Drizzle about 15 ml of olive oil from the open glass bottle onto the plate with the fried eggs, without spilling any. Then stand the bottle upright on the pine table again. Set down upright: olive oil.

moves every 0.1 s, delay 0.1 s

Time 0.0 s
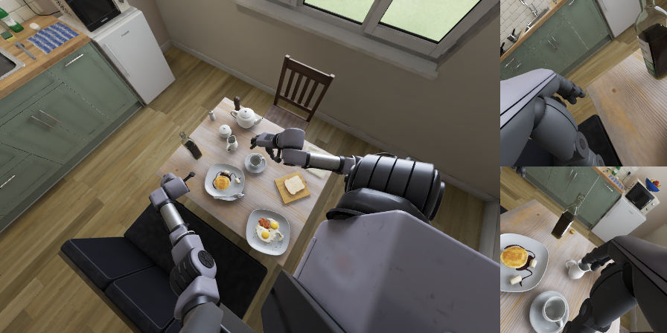C569 R513680338500600500417500556096t515488623i526605624m505606625r484606622l460602603e608627292 L406709308500600500583500444096t515512623i526395624m505394625r484394622l460398603e460628225

hold
B501499497
B502495488
B504490475
B506485463
B507481452
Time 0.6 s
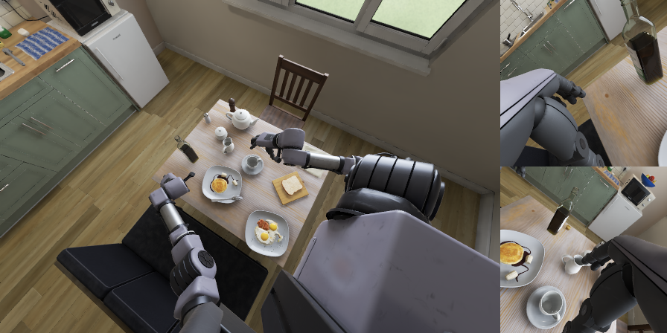C569 R516681339500600500417500556096t515488623i526605624m505606625r484606622l460602603e610628294 L409710309500600500583500444096t515512623i526395624m505394625r484394622l460398603e462629224

B508477443
B510473434
B511471429
B511470424
B511469422
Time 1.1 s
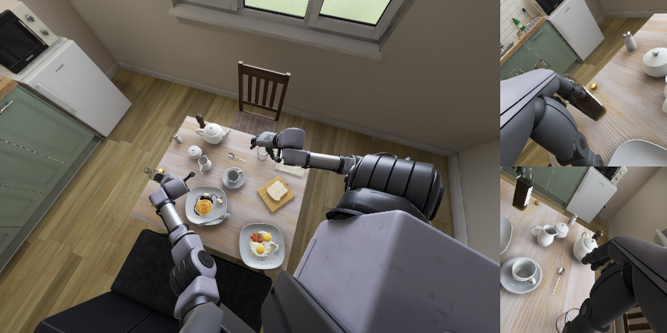C569 R516683340500600500417500555096t515488623i526605624m505606625r484606622l460602603e612629296 L409711309500600500583500445096t515512623i526395624m505394625r484394622l460398603e463631226

B511468420
B511468423
B510471428
B510474434
B509476440
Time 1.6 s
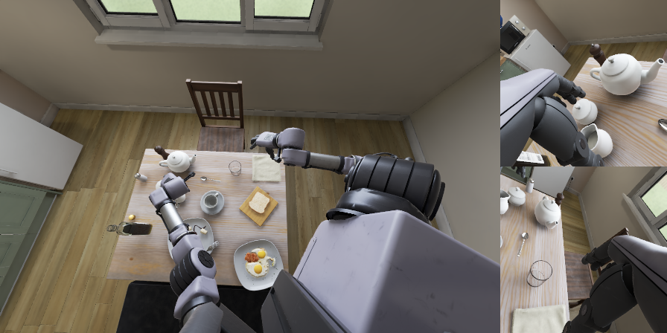C569 R511680340500600500417500555096t515488623i526605624m505606625r484606622l460602603e607626296 L404708308500600500583500445096t515512623i526395624m505394625r484394622l460398603e459628226

B508479449
B506484460
B504489471
B502494483
hold
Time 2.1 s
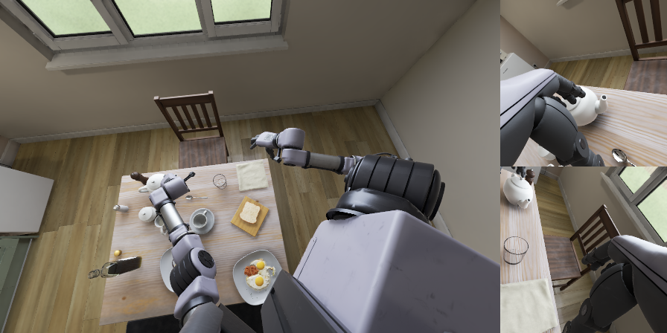C569 R516680338500600500417500555096t515488623i526605624m505606625r484606622l460602603e611626293 L409708307500600500583500445096t515512623i526395624m505394625r484394622l460398603e463628223

hold
hold
hold
hold
L498501497500498500500
L496502494501496500500
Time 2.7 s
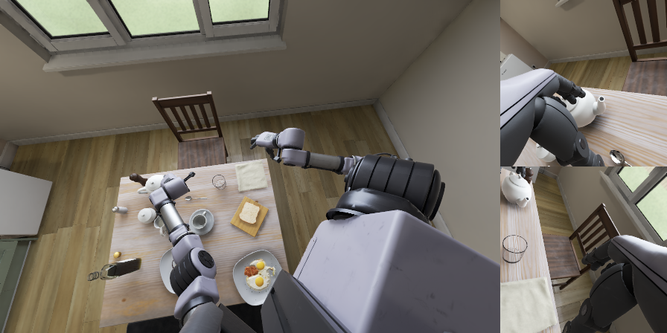C569 R515680337500600500416500555096t515488623i526605624m505606625r484606622l460602603e611626293 L409708305500600500584500445096t515512623i526395624m505394625r484394622l460398603e463628223

L493504490502493499500
L490505486502490499500
L486506481503486500500
L484507477504483500500
L484508474504482500500
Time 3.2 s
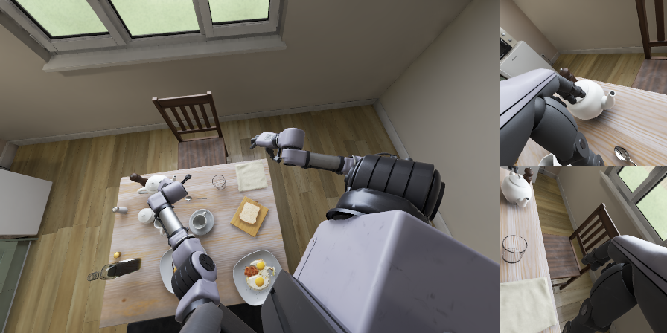C569 R515680337500600500416500555096t515488623i526605624m505606625r484606622l460602603e611626293 L405710301501600503590501456096t515512623i526395624m505394625r484394622l460398603e464631220

L483506475504483501500
L483506474505482501500
L484505473505482501500
L485504472505483502500
L484504472505483503500
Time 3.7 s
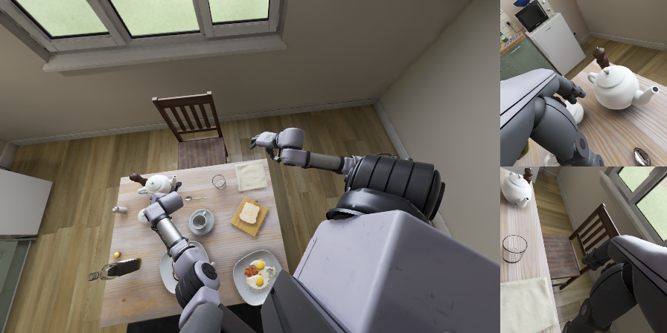C569 R515680337500600500416500555096t515488623i526605624m505606625r484606622l460602603e611626293 L396713287498599512599504488096t515512623i526395624m505394625r484394622l460398603e465636214

L484503472505483504500
L484502471506483504500
L485500471506483504500
L485500470506483505500
L485498470507483506500
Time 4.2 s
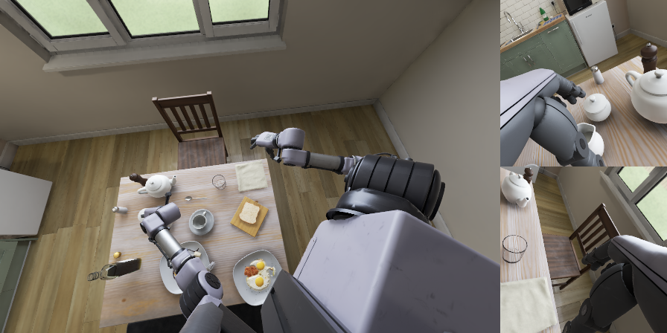C569 R515680337500600500416500555096t515488623i526605624m505606625r484606622l460602603e611626293 L387715271486597520597509523096t515512623i526395624m505394625r484394622l460398603e467640207

L486498470507484506500
L486497470507484506500
L487496470507484507500
L488494470507485507500
L488494468507485508500
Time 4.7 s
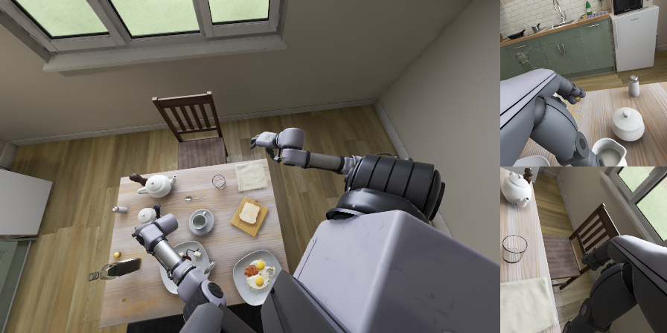C569 R515680337500600500416500555096t515488623i526605624m505606625r484606622l460602603e611626293 L378713255468591526584514552096t515512623i526395624m505394625r484394622l460398603e469644200

L488492469507485509500
L490491470508486509500
L490490469508486509500
L490489469508487510500
L491487470509487511500
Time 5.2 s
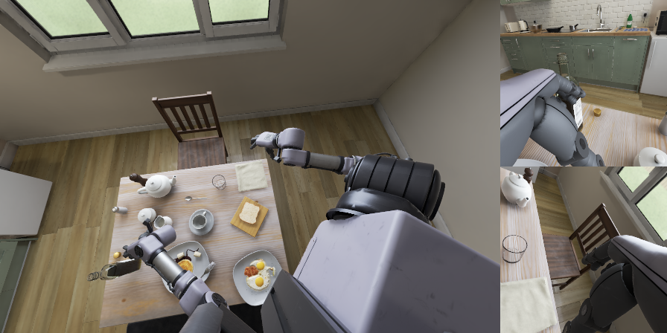C569 R516680339500600500417500555096t515488623i526605624m505606625r484606622l460602603e612627294 L373709242450582528567517572096t515512623i526395624m505394625r484394622l460398603e473648194

L493487470509488511500
L493486470509488511500
L494485471508488511500
L495484471508489512500
L496483471509490513500
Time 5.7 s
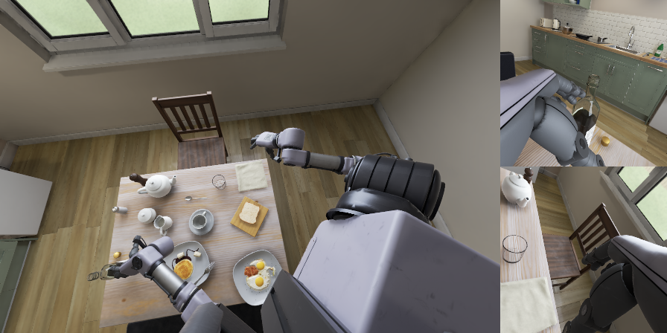C569 R515680337500600500416500555096t515488623i526605624m505606625r484606622l460602603e611626293 L367700222427564525543514589096t515512623i526395624m505394625r484394622l460398603e475649184

L496482472509491513500
L497481473509491513500
L499482475509492513500
L500484478508493512500
L499486482507494510500
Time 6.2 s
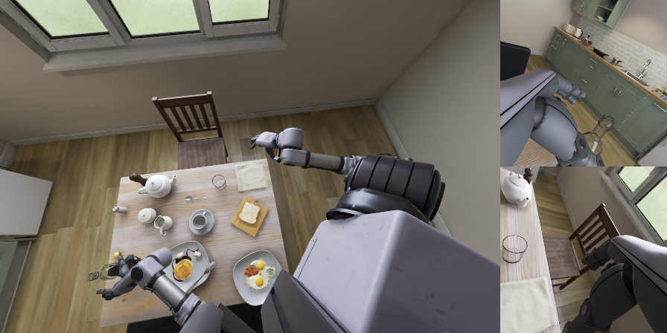C569 R515680337500600500416500555096t515488623i526605624m505606625r484606622l460602603e611626293 L365690207411540520525506597096t515512623i526395624m505394625r484394622l460398603e478651177

L500488486505495508500
L500491490504497506500
L500495494502498504500
L500497497501499502500
hold
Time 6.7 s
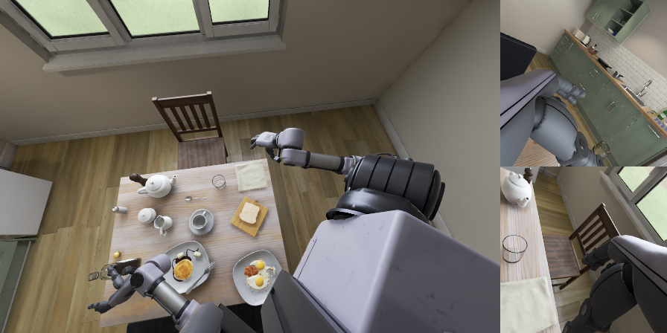C569 R517680339500600500417500555096t515488623i526605624m505606625r484606622l460602603e612627294 L366684203405527517518500598096t515512623i526395624m505394625r484394622l460398603e480652175

hold
hold
R500501500 L500502500
R500505500e500505500 L500506500e500505500
R500511500e500511501 L500511500e500512500
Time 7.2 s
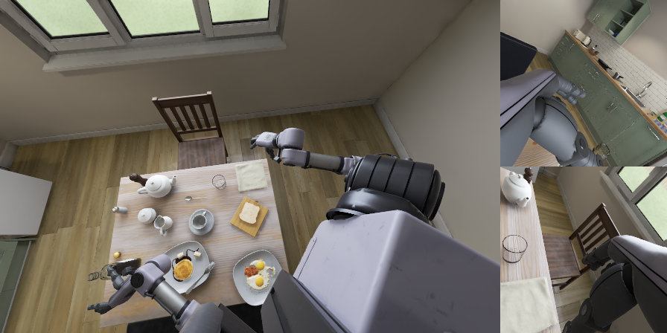C569 R515680337500600500416500555096t515488623i526605624m505606625r484606622l460602603e611627293 L365684200405526516517500599096t515512623i526395624m505394625r484394622l460398603e479651173

R500517500e501517501 L500516500e500518499
R500521500e500521500 L500520500e500520500
R500526500e498525496 L500526500e499522501
R500526500e498525495 L500526500e499521502
R500523500e499523497 L500523500e499521501
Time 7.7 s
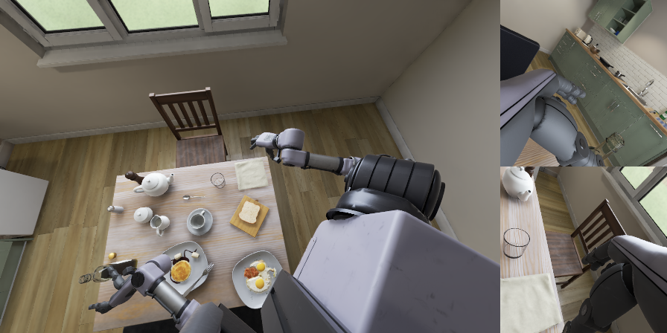C569 R517683338500600500418500557096t515488623i526605624m505606625r484606622l460602603e611628290 L363686206405526519520500598096t515512623i526395624m505394625r484394622l460398603e476652175

R500521500e500521500 L500521500e500521500
R500520500e500521500 L500521500e500521500
R500521500e500521500 L500522500e500521500
R500520500e500520501 L500520500e500521499
R500521500e500521500 L500520500e500521499
